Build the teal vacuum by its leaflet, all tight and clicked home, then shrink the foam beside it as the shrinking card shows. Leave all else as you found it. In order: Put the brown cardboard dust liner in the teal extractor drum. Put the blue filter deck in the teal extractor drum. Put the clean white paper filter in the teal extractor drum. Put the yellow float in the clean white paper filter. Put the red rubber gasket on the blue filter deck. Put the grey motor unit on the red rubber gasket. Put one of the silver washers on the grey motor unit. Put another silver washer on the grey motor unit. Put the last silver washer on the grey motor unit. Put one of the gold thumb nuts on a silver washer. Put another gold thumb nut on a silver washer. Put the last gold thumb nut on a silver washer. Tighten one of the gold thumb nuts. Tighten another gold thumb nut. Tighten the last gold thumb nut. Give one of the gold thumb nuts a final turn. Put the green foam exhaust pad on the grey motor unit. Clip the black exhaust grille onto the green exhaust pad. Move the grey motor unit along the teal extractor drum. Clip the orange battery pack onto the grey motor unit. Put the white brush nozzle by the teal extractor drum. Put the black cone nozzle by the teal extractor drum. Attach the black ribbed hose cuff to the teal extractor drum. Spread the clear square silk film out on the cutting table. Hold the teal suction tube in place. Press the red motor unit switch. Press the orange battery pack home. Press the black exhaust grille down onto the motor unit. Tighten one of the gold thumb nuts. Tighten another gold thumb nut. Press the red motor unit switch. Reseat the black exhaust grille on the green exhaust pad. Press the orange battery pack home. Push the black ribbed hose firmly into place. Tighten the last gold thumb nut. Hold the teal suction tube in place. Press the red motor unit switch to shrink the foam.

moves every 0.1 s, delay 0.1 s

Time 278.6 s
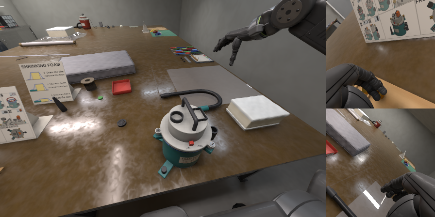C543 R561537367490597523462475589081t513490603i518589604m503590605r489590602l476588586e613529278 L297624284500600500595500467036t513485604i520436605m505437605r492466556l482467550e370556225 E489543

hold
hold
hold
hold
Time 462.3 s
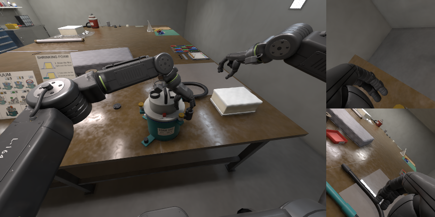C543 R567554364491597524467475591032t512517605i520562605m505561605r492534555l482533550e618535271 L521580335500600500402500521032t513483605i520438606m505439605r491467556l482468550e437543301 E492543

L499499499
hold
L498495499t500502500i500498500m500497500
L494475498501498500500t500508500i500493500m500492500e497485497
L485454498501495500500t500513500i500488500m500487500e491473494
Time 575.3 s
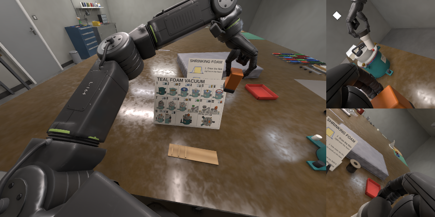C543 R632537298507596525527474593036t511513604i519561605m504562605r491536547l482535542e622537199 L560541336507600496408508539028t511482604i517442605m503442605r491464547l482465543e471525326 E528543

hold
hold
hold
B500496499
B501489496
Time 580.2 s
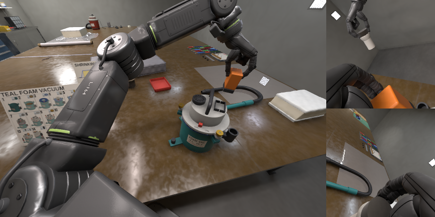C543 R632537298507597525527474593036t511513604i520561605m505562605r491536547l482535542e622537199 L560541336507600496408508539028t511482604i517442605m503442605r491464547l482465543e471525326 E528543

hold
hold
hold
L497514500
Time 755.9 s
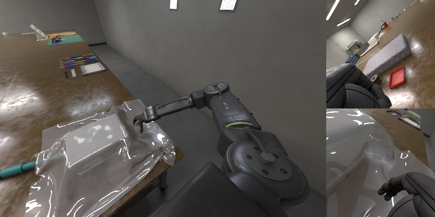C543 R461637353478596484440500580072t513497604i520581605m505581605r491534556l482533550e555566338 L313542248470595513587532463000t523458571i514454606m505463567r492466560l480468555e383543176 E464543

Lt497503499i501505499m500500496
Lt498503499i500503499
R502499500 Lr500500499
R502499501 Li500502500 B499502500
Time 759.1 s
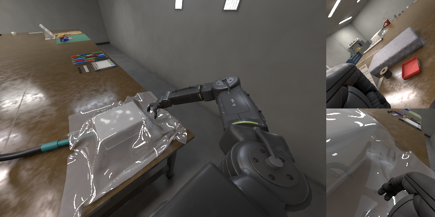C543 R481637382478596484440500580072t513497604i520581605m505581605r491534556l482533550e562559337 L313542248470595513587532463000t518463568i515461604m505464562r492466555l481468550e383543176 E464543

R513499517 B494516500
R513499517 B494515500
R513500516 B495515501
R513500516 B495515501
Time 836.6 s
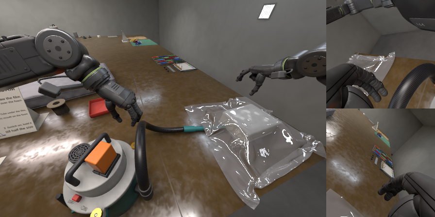C540 R585555352495597525481474595072t513497604i520581605m505581605r491534556l482533550e625544255 L473560305500600500402500517030t513482604i520440605m505439605r491466555l482467550e388529275 E500540

L499554498
L499550499
L499536498
Li501498500
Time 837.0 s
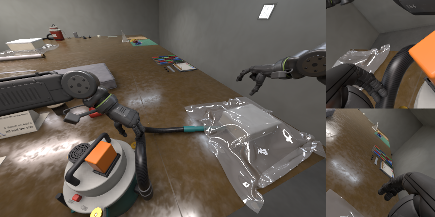C540 R585555352495597525481474595072t513497604i520581605m505581605r491534556l482533550e625544255 L472579305500600500402500517030t513482604i519441605m505439605r491466555l482467550e385537275 E500540

hold
hold
L500500498i502498500
hold
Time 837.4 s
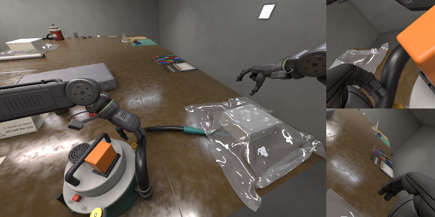C540 R585555351495597525481474595072t513497604i520581605m505581605r491534556l482533550e624544255 L472581304500600500401500517030t513482604i519440605m505439605r491466555l482467550e385538275 E500540

hold
hold
hold
hold
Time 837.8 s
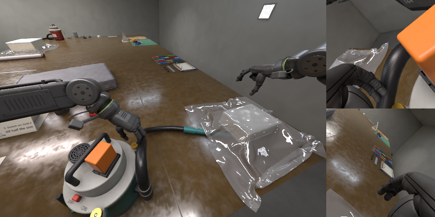C540 R585555351495597525481474595072t513497604i520581605m505581605r491534556l482533550e625544255 L473581305500600500401500517031t513482604i520439605m505439605r491466555l482467550e385538275 E500540

hold
Li502499501
hold
hold
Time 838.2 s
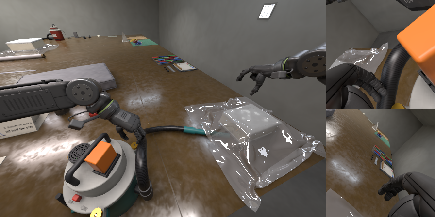C540 R585555352495597525481474595072t513497604i520581605m505581605r491534556l482533550e625544255 L473581305500600501401500517031t513482604i520439605m505439605r491466555l482467550e385538275 E500540

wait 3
Li501498500
hold
L499499498500502500500
L500499498500508500500
L500500498500513500500
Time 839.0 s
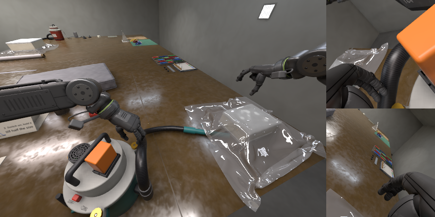C540 R585555351495597525481474595072t513497604i520581605m505581605r491534556l482533550e625544255 L473581305500600501402500517031t513482604i520439606m505439605r491466555l482467550e385538275 E500540

L501500498500517501500
L501500497499518501500
L501500497499519501500e511499514
L500500497499519500500i502498500
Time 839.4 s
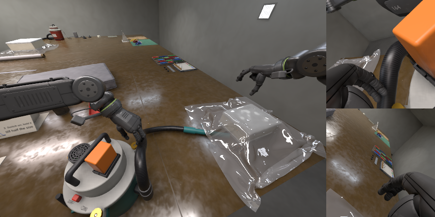C540 R585555351495597525481474595072t513497604i520581605m505581605r491534556l482533550e625544255 L473581304500600500406500534030t513482604i520439605m505439605r491466555l482467550e387539279 E500540

L500501497500519500500
L500502497500518500500
L499507497
L499512497i502496500
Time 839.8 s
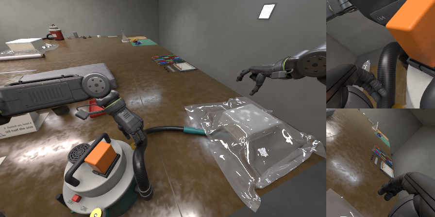C540 R585555351495597525481474595072t513497604i520581605m505581605r491534556l482533550e624544255 L473582304500600500415500553030t513482604i519441605m505439605r491466555l482467550e390539283 E500540

L499514497500500501500
L499514497500496501500
L499512497500490500500i503495501e497501496
L499509498500486500500
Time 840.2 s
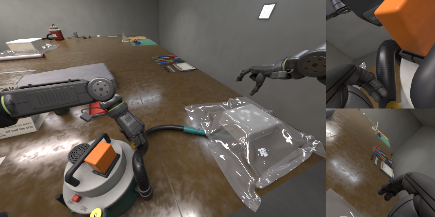C540 R585555351495597525481474595072t513497604i520581605m505581605r491534556l482533550e624544255 L473586304500600500416500555030t513482604i520440605m505439605r491466555l482467550e391541284 E500540

L499507498500483500500
L499506497500484500500
L499504497500489500500
hold
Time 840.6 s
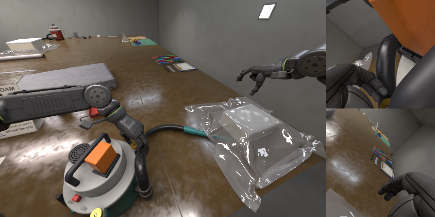C540 R585555351495597525481474595072t513497604i520581605m505581605r491534556l482533550e625544255 L473589304500600499408500539031t513482604i521438605m505439605r491466555l482467550e388541281 E500540

Li501497501
Li501498501
hold
hold
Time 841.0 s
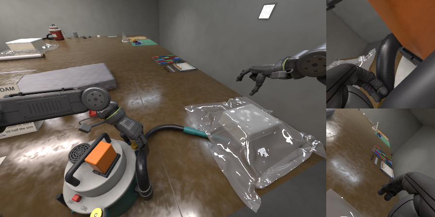C540 R585555351495597525481474595072t513497604i520581605m505581605r491534556l482533550e625544255 L473590304500600499406501534031t513482604i520437606m505439605r491466555l482467550e387542280 E500540

Li501499500
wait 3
Li501499499
hold
Li500499499
Li500499500
hold
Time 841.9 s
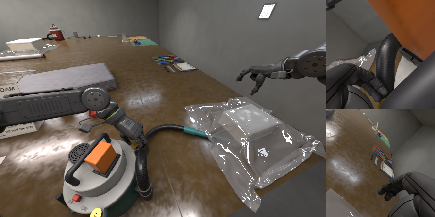C540 R585555351495597525481474595072t513497604i520581605m505581605r491534556l482533550e625544255 L473590304500600499406501534031t512482604i520439605m505439605r491466555l482467550e387542280 E500540

hold
hold
Li501500501
hold
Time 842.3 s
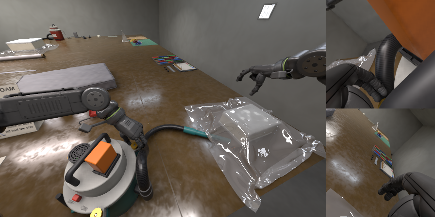C540 R585555351495597525481474595072t513497604i520581605m505581605r491534556l482533550e625544255 L473590304500600499406501534031t512482604i520438605m505439605r491466555l482467550e387542280 E500540

hold
hold
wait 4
Lt500496500i501506499m500505500
Lt500490500m500510500
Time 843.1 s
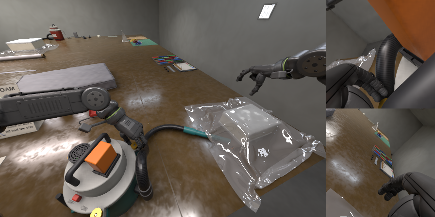C540 R585555352495597525481474595072t513497604i520581605m505581605r491534556l482533550e625544255 L473590304500600499406501534031t512482604i520439606m505439605r491466555l482467550e387542280 E500540

Li500506500m500505500
Lt500501500i500505500m500505500
Li500505500m500500499
Lt501492498i500503499m500504499l501500500
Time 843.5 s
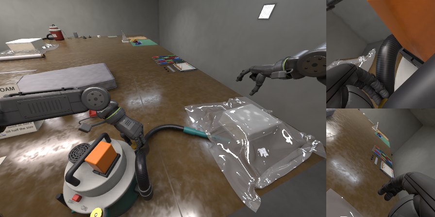C540 R585555352495597525481474595072t513497604i520581605m505581605r491534556l482533550e625544255 L473590304500600499406500534021t512479605i520445606m505445606r491466555l482467550e387542280 E500540

Lt502476492i499509496m499511495r500500498l501500499
Lt504463484i498516493m499517492l501500498
Lt505460479i497518492m499519490r500500497
Li497517493l501500498
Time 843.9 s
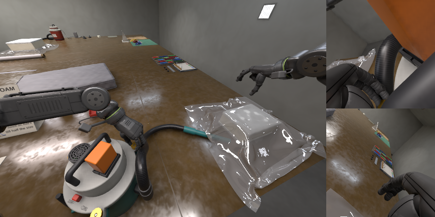C540 R585555352495597525481474595072t513497604i520581605m505581605r491534556l482533550e625544255 L473590304500600499406501534017t513477604i520448604m505447605r491466554l482467549e387542280 E500540

L500500499501505501500t505462480r500500498l501500498
L501500499501514501500t505463481r500500498
L501500499500522501500t505465482m501518491r500500498l500500498
L501500499500527500500t503466484i499516494m501517492r500500498l500500498e516501518
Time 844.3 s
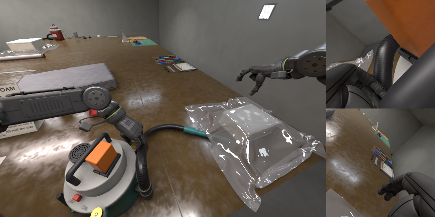C540 R585555352495597526481474595072t513497604i520581605m505581605r491534556l482533550e625544255 L473590304500600500408500540016t513476604i519447605m503447605r492466552l483467546e388542281 E500540

L500500499500529500500t502468486i499515495m500516493r500500498
L499500498500530500500t500470487i499514495m498515493r500499498l500499498
L499500497500530500500t498471488i499514495m498514494e521492518
L499500497500530500500t496474490i499513496m499512495e522484516
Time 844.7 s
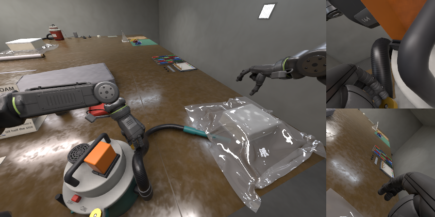C540 R585555351495597525481474595072t513497604i520581605m505581605r491534556l482533550e624544255 L473590304500600500425500567016t520476604i519446605m506448605r492466549l482467544e393542286 E500540

L498500497501526500500t494476491r500499499l500499499e521482513
L498500497501517501500t493477492i499512497m500509496
Lt492479493i499512496m501508496
L497500497500504501500t491481494i500511497m501507497r500499499
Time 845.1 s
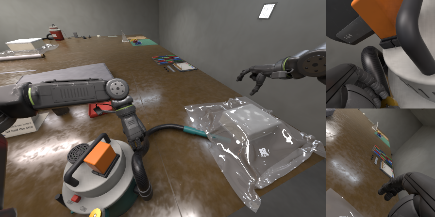C540 R585555351495597525481474595072t513497604i520581605m505581605r491534556l482533550e624544254 L473589304500600500447500585013t525474604i519446606m504451605r492465548l482465543e399538290 E500540

Lt490483495
Lt490484495i500510497m502505497
Lt490485496i499509497m502505498
Lt490487496m502504498
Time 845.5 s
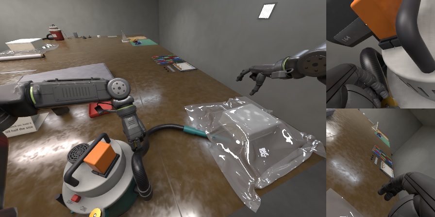C540 R585555351495597525481474595072t513497604i520581605m505581605r491534556l482533550e624544255 L473589304500600499449500586014t524475604i520446606m503452605r492464547l482465543e399537291 E500540

Lt492487497i499508498m501504499
Lt491491498i499505499m501501499r500500501l500500501
Lt490500499i500499499m501494500r500501505l500501502
Lt489507500i500494499m501488500l501502506
L498501497t489508500i500493500m501487501r500501506l500501504
Lt491507500i500494500m502486502
